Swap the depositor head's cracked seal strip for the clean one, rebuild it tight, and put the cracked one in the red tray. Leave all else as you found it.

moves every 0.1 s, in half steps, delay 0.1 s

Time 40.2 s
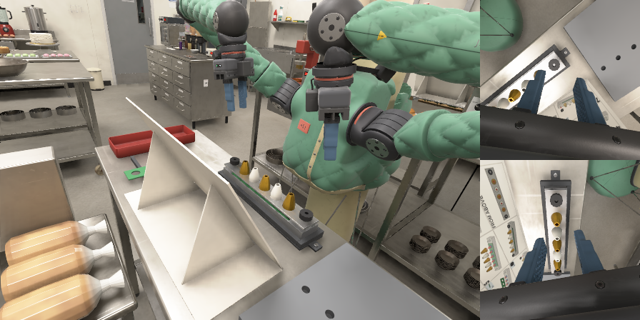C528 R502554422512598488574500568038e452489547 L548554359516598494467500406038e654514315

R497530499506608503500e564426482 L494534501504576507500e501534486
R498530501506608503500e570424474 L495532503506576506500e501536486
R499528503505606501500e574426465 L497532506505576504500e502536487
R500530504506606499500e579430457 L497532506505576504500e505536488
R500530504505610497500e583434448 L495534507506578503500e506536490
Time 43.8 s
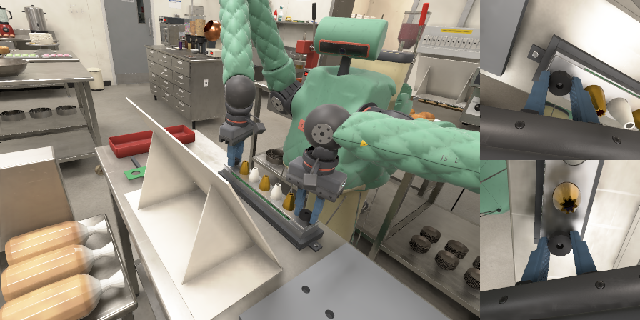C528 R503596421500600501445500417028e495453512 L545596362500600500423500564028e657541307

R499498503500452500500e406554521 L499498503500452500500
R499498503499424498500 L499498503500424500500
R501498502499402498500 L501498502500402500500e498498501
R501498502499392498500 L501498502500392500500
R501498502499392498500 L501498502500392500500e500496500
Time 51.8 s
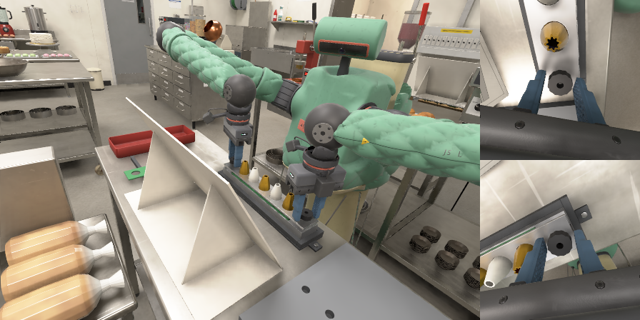C528 R503596421499600500473500596038e436517525 L545595361500600500599500516038e659536308

R499496503500610500500e519460496 L500496504500610500500e494506497
R499498503497610499500 L500498504500610500500
R499496503498610501500e522458494 L499496503498610501500e494506497
R501498502500610500500 L501496502498612501500
R503496501500610500500e527454491 L501496502500610500500e494506497
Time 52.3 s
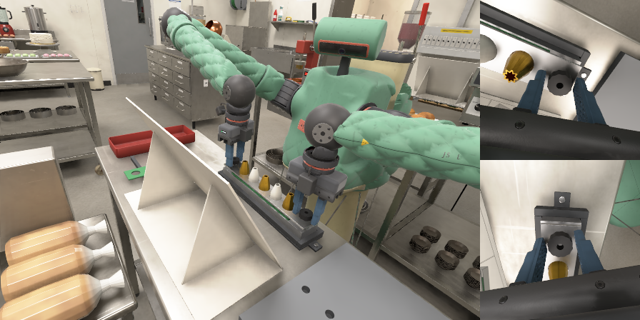C528 R503596421500600500570500572038e442505525 L545595361499600500564500423038e658538308

R501498502498612501500 L501500502499610498500
R500496504498610501500e532452491 L500496504498610501500e491504496
R500496504500610500500 L500496504500612500500
R501496502500610500500e539448487 L501496502499610498500e493506495
R501498502498610501500 L501498502500610500500
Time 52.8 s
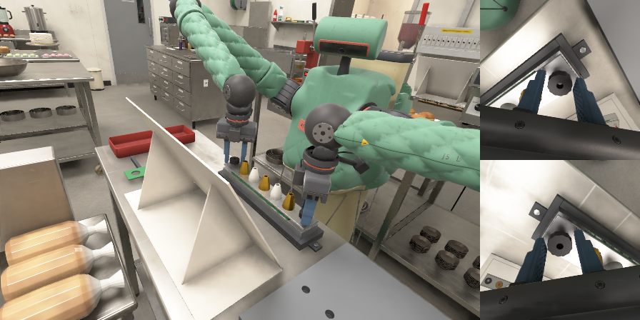C528 R503596421500600500597500475038e451491525 L545595362500600500465500406038e658540307

R501496502498610501500e547446485 L501496502500610500500e495506499
R501496502500610500500 L501498502498610501500
R499496503500610500500e556444477 L500496504498610501500e494504497
R499498503498612501500 L500498504500612500500
R502498503498610501500 L499496503500610500500e494504497
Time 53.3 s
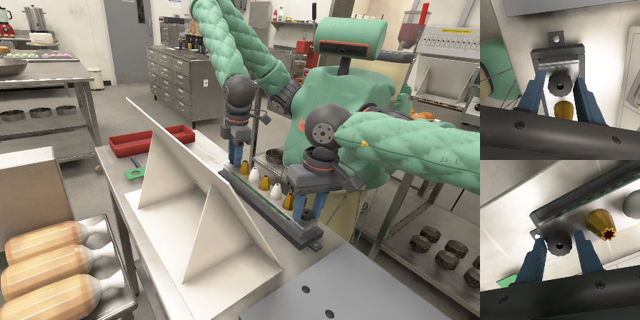C528 R503596421500600500527500404038e466474522 L545595362500600500402500482038e658542307

R502498503500612500500 L501498502500612500500
R501496502500606500500 L501496502498608501500
R501496502500586500500 L501498502498588501500e496502500
R499496503500560500486e548474475 L499496503500562500486
R500498504500510500500 L500496504500510500500
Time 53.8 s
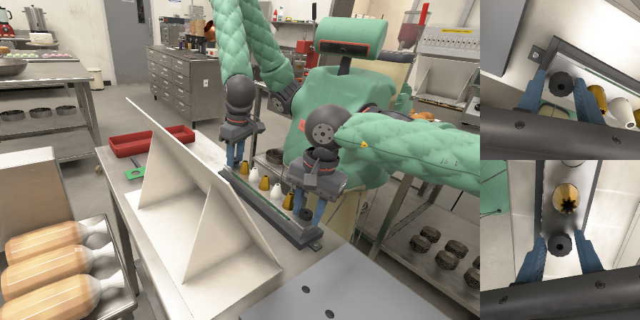C528 R503596421500600500440500420038e485459516 L545596361500600500427500568038e657544306

R499498503500464500500 L499496503500462500500
R499498503500424500500 L499496503500424500500
R499498503500398500500 L498496501500400500500e498496501
R499498503500390500494 L501496502500390500500
R499498503500388500500 L501496502500388500495e498496501
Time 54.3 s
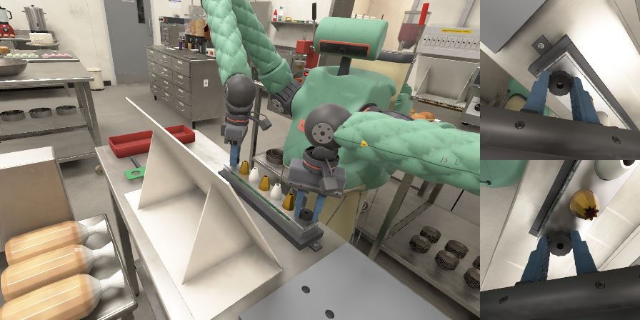C528 R503595421499600500491500400029e477464519 L545595362500600500402500520028e657543306

R501498502500388500500 L501496502500388500500
R501498502500388500500e428574507 L501496502500386500500e498492501
R501500502499390498500e436572504 L501496502500388500500
R501500502499388498500 L501496502500390500500
R501500502500386500500e445570501 L501496502500388500500
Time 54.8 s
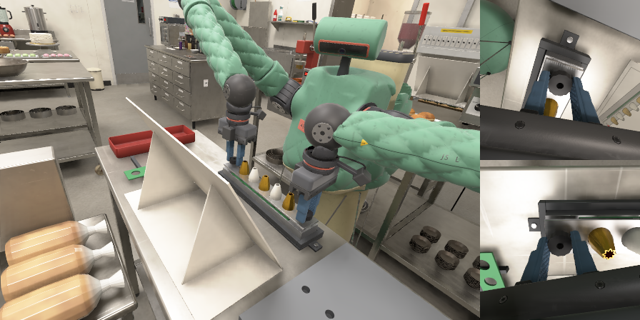C528 R503595421499600500582501442029e458482524 L545595362500600500434500424028e658541307

R501500502502390499500 L501496502500390500500e498492501
R501500502502390499500 L503496501500392500500
R501500502499390498500e460562498 L501496502500392500500e496492500
R501500502499388498500 L501496502500388500500
R502500503500390500500 L501496502500390500500e497494499
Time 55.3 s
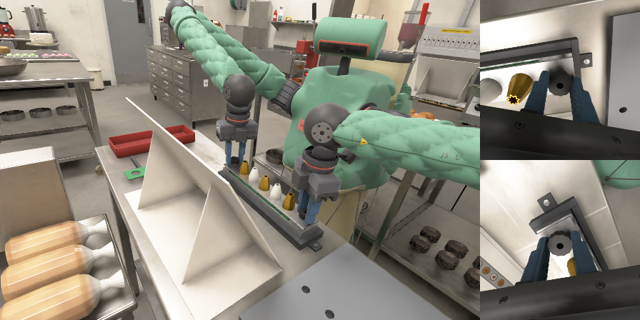C528 R503595421499600500591501542029e446497525 L545595362500600500533500405028e658539307

R502500503500390500500 L501496502500390500500
R502500503500388500500e471556494 L501496502501388502500e499492503
R502500503502390499500 L501496502500390500500
R502500503502388499500e477552492 L501496502500388500500e496490500
R502500503502390499500 L501496502501390502500
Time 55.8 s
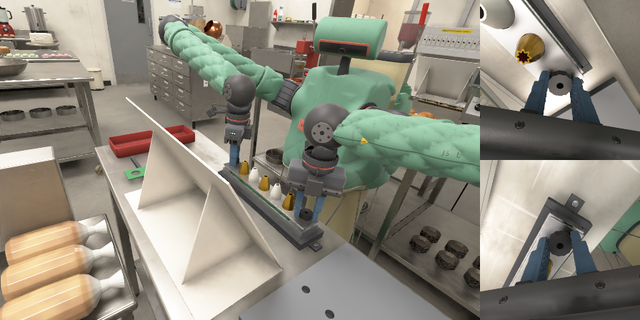C528 R503595421499600500509500600029e439511525 L545595362500600500598500480028e658537308

R502500503502392499500e482548492 L501496502500392500500e496488500
R502500503502412499500 L501496502500412500500
R502500503500442500510 L501496502498442501510
R502500503500490500509 L501496502498490501500
R502500503502536499500e505490493 L501496502500538500500
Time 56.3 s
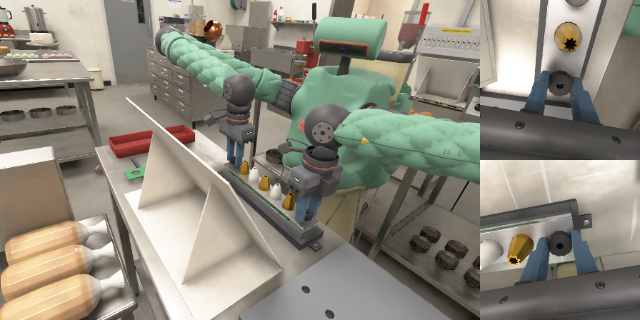C528 R503595421500600499438500579039e435521525 L545595362500600500584500554029e659535308

R502498503500576500500 L501498502500576500500e494504497
R501496502500600500500 L502498503500600500500
R501496502500610500500e517466497 L500496504498610501500e493504495
R499496503500612500500 L499496503498612501500
R500496504498610501500e520460498 L501496502500610500500e494506497
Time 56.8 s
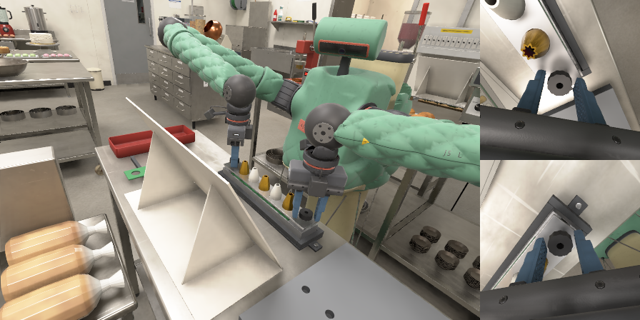C528 R503595421500600500514500599038e438513525 L545595361499600500597501475038e659537308

R501498502498610501500 L501498502499610498500
R501496502500608500500e523458492 L502496503500608500500
R501498502499612498500 L500498504500612500500
R501496502498612501500e529452495 L499498503500612500500e491504496
R500496504498610501500 L499496503498610501500
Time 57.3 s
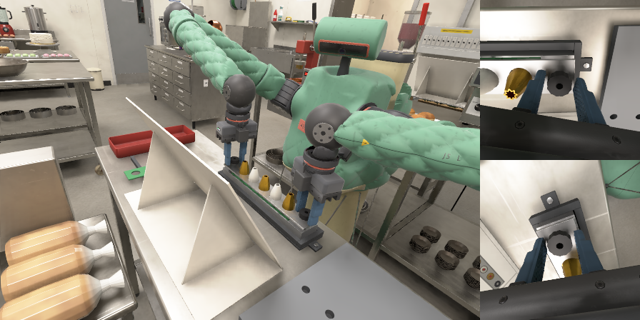C528 R503596421500600500593500537038e444501525 L545595362500600500527500404038e658540307

R500496504500612500500e535448489 L501496502498612501500e494504497
R502498503500610500500 L502498503499610498500
R501496502498612501500e542446485 L501496502499612498500
R501498502498612501500 L501498502500612500500
R501496502500612500500e551446480 L499496503500612500500e496506498
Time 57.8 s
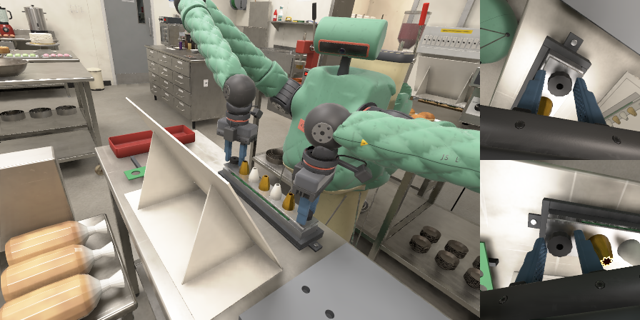C528 R503595421499600500578500438038e455485524 L545595361500600500430500429038e658541307

R499496503500608500500 L499496503498608501500
R499496503500608500500e558444476 L500496504498610501500e495504499
R499498503500608500500 L502498503500610500500
R501498502498610501500 L501496502500610500500e496506498
R501498502498608501500 L501498502500608500500
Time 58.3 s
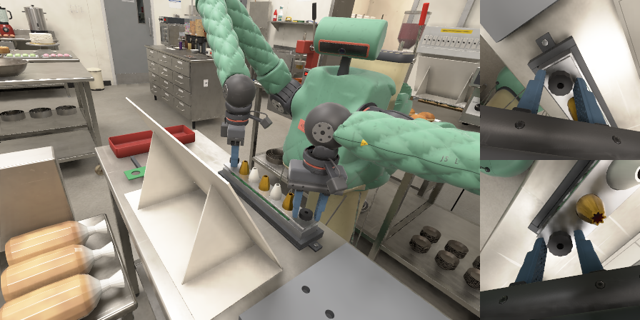C528 R503596421500600500486500401038e472468520 L545595362500600500403500524038e658543306

R502496503500588500500 L501496502498588501500
R500496504500564500500 L499498503498564501500e495504499
R499498503500534500500 L499498503500534500500
R499498503
hold
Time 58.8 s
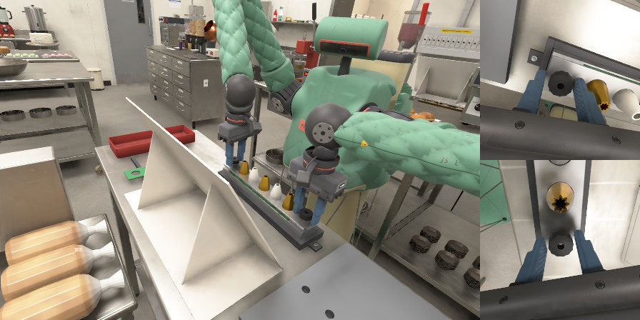C528 R503595421500600500432500427038e487457516 L545595361500600500434500575038e657544306

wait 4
R502498503
hold
hold
hold
R501496502500478500486 L500496504500478500485
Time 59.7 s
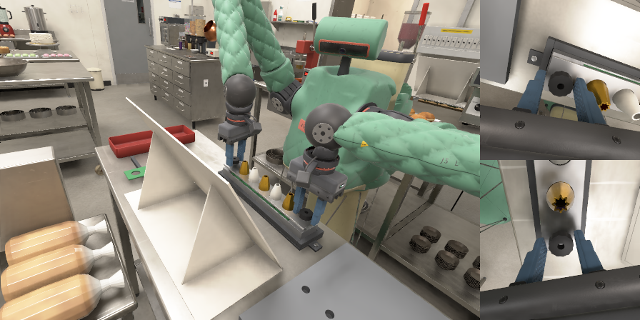C528 R503595421500600500432500426038e487457516 L545595361500600500434500575038e657544306

R501496502500450500500 L500496504500450500500
R499498503500422500500 L499496503500422500500e498494501
R500500504500402500500 L501496502500402500500
R502500503500392500500 L501496502500392500500e497496502
R502500503500390500500e423570510 L501496502500390500500
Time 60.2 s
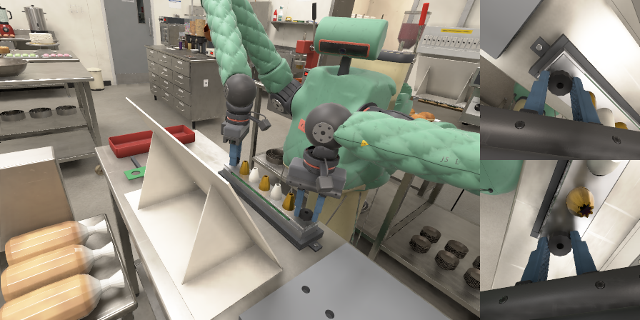C528 R503595421499600500481500402028e475466520 L545595362499600500404499529029e657543306

R501500502500388500500 L501496502500388500500
R501500502500386500500e431572505 L501496502500388500500e496492500
R501500502500388500500 L501496502500390500500
R501500502502388499500e443570501 L501496502500388500500e497492502
R501500502502390499500 L501496502500390500500
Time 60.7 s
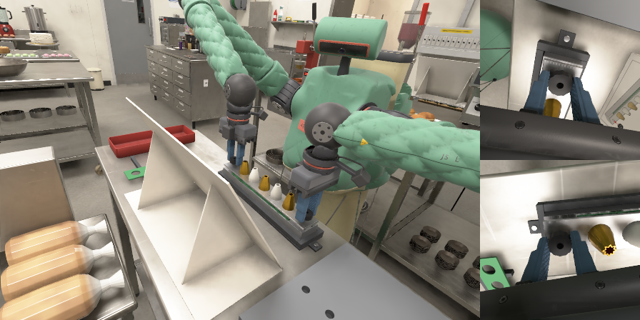C528 R503595421499600500576501435028e457483524 L545595362499600500427499432029e658541307

R501500502500388500500e452566497 L501496502500388500500e498492501
R501500502500390500500 L501496502500390500500
R503500501500388500500e462560494 L501496502500388500500e497492499
R504500502500390500500 L501496502501390502500
R504500502500390500500e468556493 L502496503501390502500e498492501
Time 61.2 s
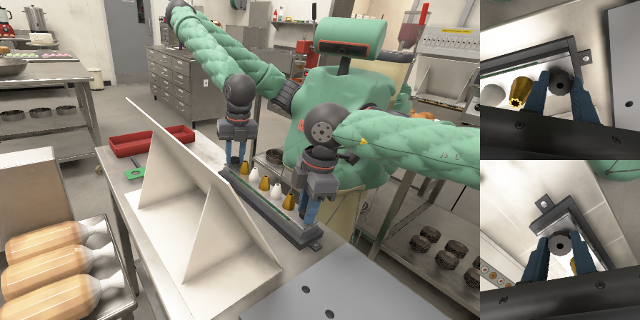C528 R503595421499600500595501533028e446499525 L545595362500600500522500403029e658539307

R504500502502388499500 L502496503500388500500
R504500502502388499500e473554493 L502496503500390500500e496488500
R504500502500388500500 L502496503501390502500
R504500502502390499500e477552492 L502496503501390502500e497492502
R504500502502390499500 L501496502500388500500
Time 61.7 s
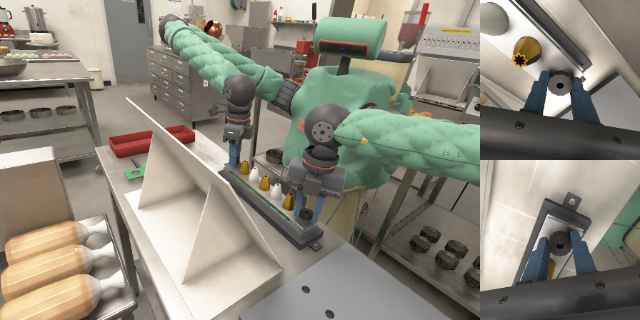C528 R503595421499600500519501598028e439512526 L545595361500600499595500470029e659537308

R504500502502392499500e479548491 L501496502500392500500
R502500503502412499500 L499496503501414502500
R502500503500440500510 L499496503500442500510
R502500503500488500500e498508492 L501496502500488500509e494496501
R502500503502536499500 L501496502500536500500
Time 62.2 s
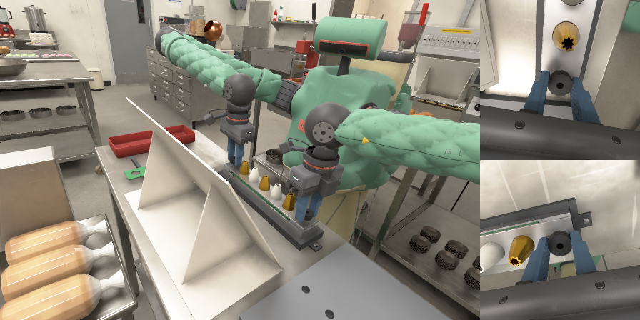C528 R503595421499600499439500579032e434522525 L545595361500600500585500552033e658536308

R504496502502576499500e510476494 L502498503500576500500
R504496502500600500500 L500498504500600500500e494508494
R501496502498608501500 L501496502498608501500
R499498503498610501500e517464497 L501496502498610501500e494506497
R500498504500612500500 L500498504500612500500
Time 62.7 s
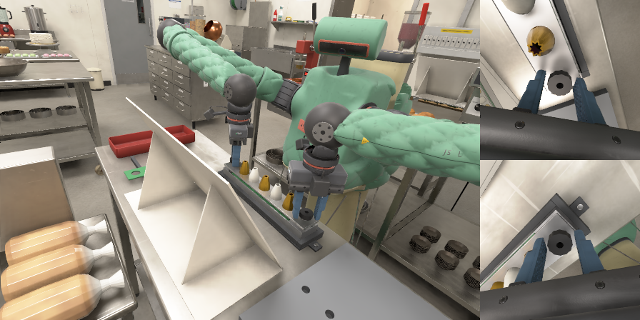C528 R503595421499600500503500600038e438514525 L545595361500600500599500486038e659537308

R501496502499612498500e520458495 L499496503500612500500e495508499
R501498502497610499500 L501498502500610500500
R501496502498612501500e526454492 L501498502500612500500e492504498
R501496502500612500500 L499498503499612498500
R501496502500612500500e532452491 L499494503498612501500
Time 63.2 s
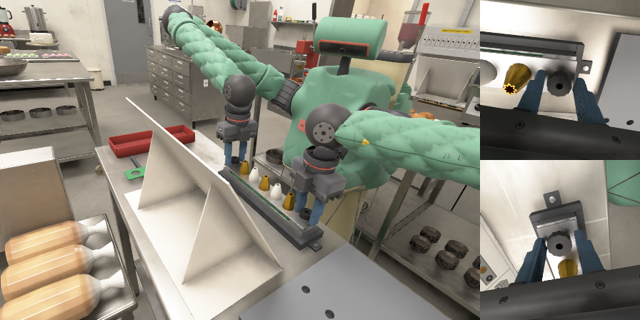C528 R503595421500600500588500547038e444501525 L545595361500600500538500407038e659539307

R500498504500608500500 L500496504500610500500e494508497
R502496503500612500500 L502496503499612498500
R499496503498612501500e539448487 L501496502497612499500e494504497
R499498503498610501500 L501498502500610500500
R502496503500608500500e549446481 L501498502500610500500e496506498
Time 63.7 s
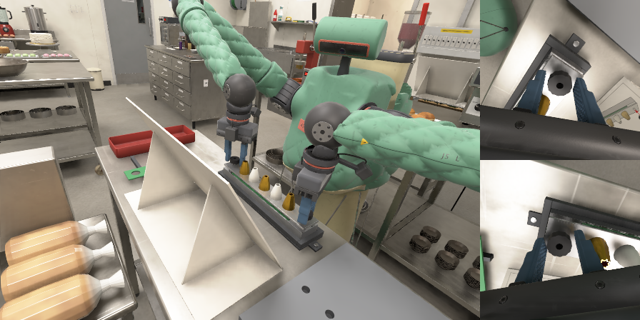C528 R503595421500600500584500446038e454486524 L545595361500600500438500422038e658541307

R501498502500612500500 L499498503500612500500
R501498502500610500500 L500496504500610500500
R501496502500612500500e564444475 L500496504500612500500e494506497
R499496503500610500500 L501498502498610501500
R502496503498606501500 L501496502498606501500e496506498
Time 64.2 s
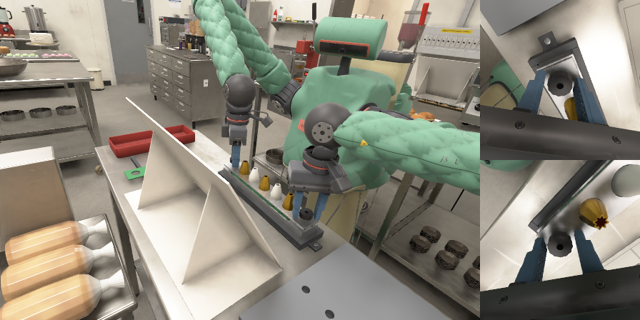C528 R503595421500600500496500400038e471469521 L545595362500600500401500515038e657543306

R502498503498586501500 L501498502500586500500
R499498503500560500485 L499496503500560500486
R499498503500510500500 L499498503500510500500
R499498503500462500500 L499496503500464500500e498494501
R500498504500424500500 L500496504500424500500
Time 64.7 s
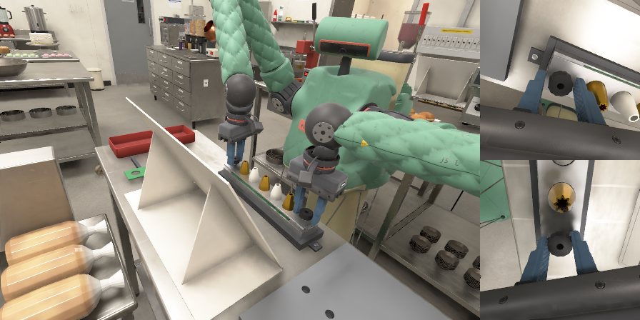C528 R503595421499600500438500422029e484459517 L545595361500600500428500570036e657544306

R500498504500400500500 L502496503500400500500
R499498503500388500500 L501496502500390500500e501494502
R501498502500386500500 L501496502500388500495
R501498502500388500500e430572506 L501496502500388500500
R501498502500386500500 L501496502500388500500
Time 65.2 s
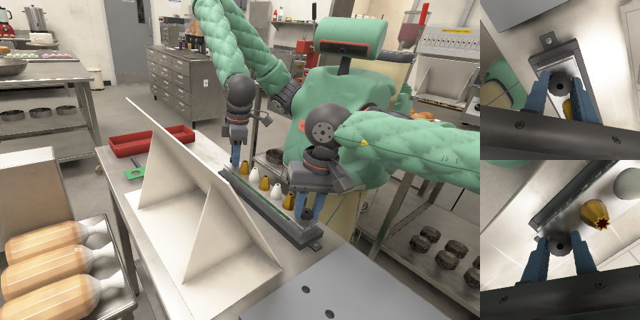C528 R503595421499600500521500402029e465474522 L545595361500600500401500488028e658542307

R501498502500386500500 L501496502500388500500e494492501
R501498502500390500500 L501496502500390500500
R501498502500388500500e451566498 L501496502500390500500e497490502
R503498501500390500500 L499496503500392500500
R503498501500390500500e460562498 L499496503500388500500e496490500
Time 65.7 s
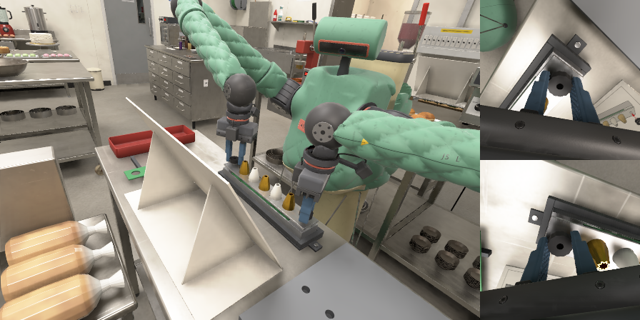C528 R503595421499600500596501470029e451491525 L545595362500600500460500408028e658541307

R503498501502390499500 L499496503500388500500
R503498501502388499500e467558494 L501496502501390502500e497492502
R503498501499388498500 L501496502501390502500
R504498502499390498500e470556496 L501496502500390500500e496490500
R504498502501390497500 L499496503500390500500
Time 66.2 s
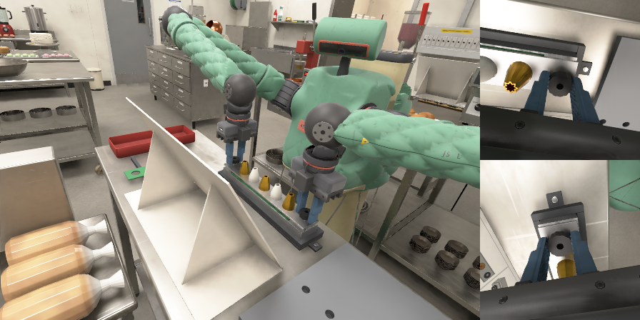C528 R503595421499600500573501568029e442505526 L545595362500600500560500420028e658539308

R504498502502390499500e474552492 L501496502501390502500e497492502
R504498502502388499500 L501496502500388500500
R504498502502388499500e480550493 L501496502500388500500e495490499
R502498503502392499500 L501496502498392501500
R502498503500412500500e485538495 L501496502498412501500e496490500
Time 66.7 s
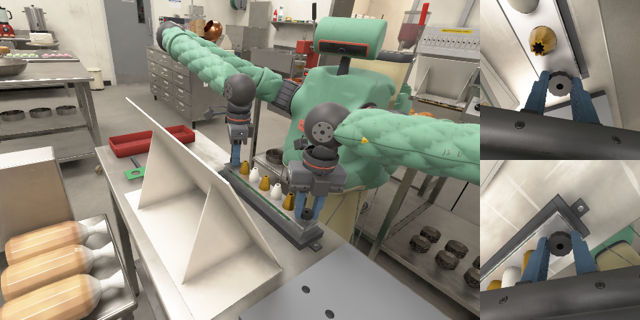C528 R503595421499600500478500598029e436517525 L545595362500600500599500512028e659536308

R502498503500438500500 L501496502500438500500
R502498503502466499500 L501496502500466500500
hold
R502498503500498500500
hold
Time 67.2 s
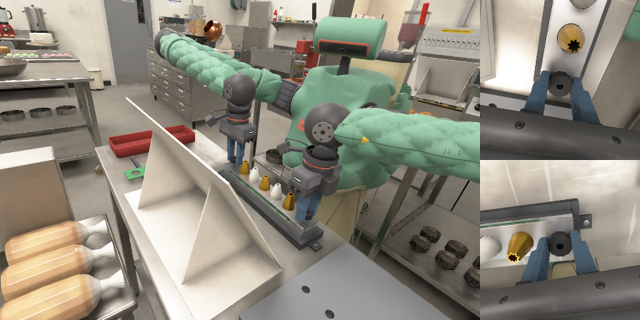C528 R503595421500600500434500575029e434523525 L545595362500600500581500558028e659535308

R502498503500504500510 L501496502498504501510
R502498503500524500509 L501496502498524501500
R502498503500548500500e505486497 L501496502500550500500
R501498502500578500500 L501498502500578500500e495502499
R499498503500602500500 L501496502500600500500
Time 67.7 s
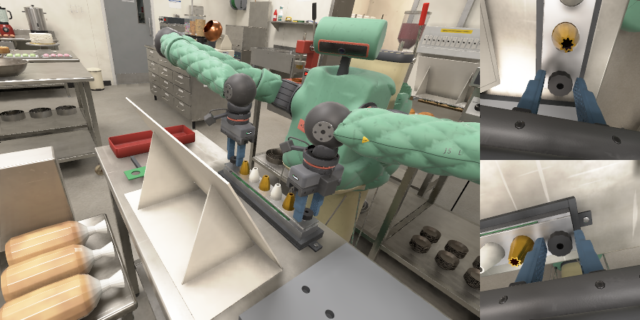C528 R503595421500600500448500585038e435521525 L545595362500600500591500542038e659536308

R499496503500608500500e515464498 L502496503500608500500
R499496503500608500500 L500498504500608500500
R501496502498612501500e520458498 L499498503498612501500e492504498
R501498502498612501500 L501496502498612501500
R502496503498612501500e522458494 L502494503500612500500
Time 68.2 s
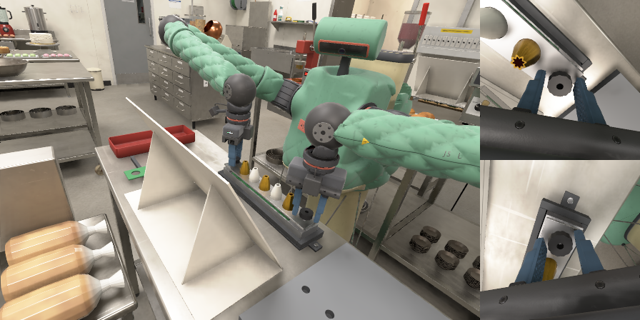C528 R503595421500600500544500590038e440510525 L545595361500600500585500447038e659538308

R502498503499612498500e525454495 L501498502499612498500
R501496502500612500500 L499498503499612498500
R499498503500612500500 L499496503500612500500e494506497
R499496503498612501500 L501496502500612500500
R502496503498608501500e535450489 L502496503498610501500e495506499
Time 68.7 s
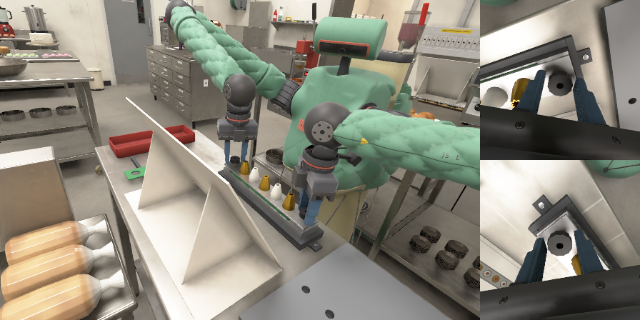C528 R503595421500600501600500506038e447496525 L545595361500600500496500400038e658540307

R502496503500610500500 L500498504498612501500
R501498502500610500500e542448485 L501498502500608500500e494506497
R500498500498608501500 L501498502500608500500
R501496502498610501500e551444480 L499496503500610500500e494506497
R500496504500612500500 L500496504498612501500
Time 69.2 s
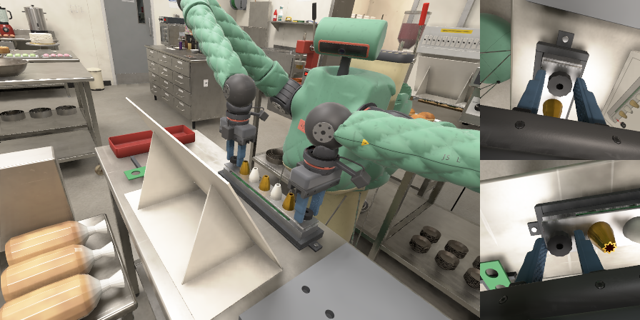C528 R503595421500600500556500417038e459481524 L545595361500600500412500453038e658542307

R500496504500610500500e561444474 L499496503498610501500e494504497
R501498502500608500500 L501498502499610498500
R501496502500606500500 L501496502500606500500
R499498503500586500500 L501498502500586500500e497502499
R499498503498558501486 L501498502498558501485
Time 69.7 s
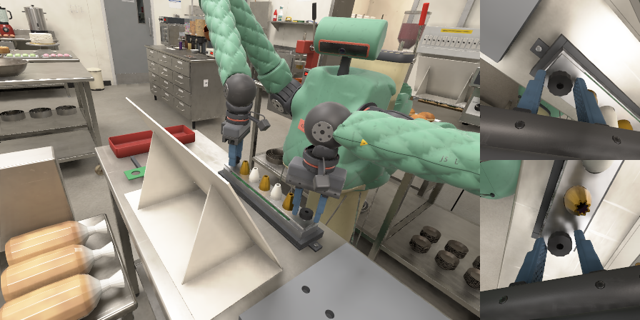C528 R503595421500600500457500410038e477464519 L545595361500600500415500553038e657544306

R499498503498510501500 L500496504498512501500
R502496503500464500500 L500496504500464500500
R499498503502424499500 L499496503500424500500
R499498503500400500500 L499496503500400500500e500494500
R501498502500390500500e422568508 L499496503500388500500
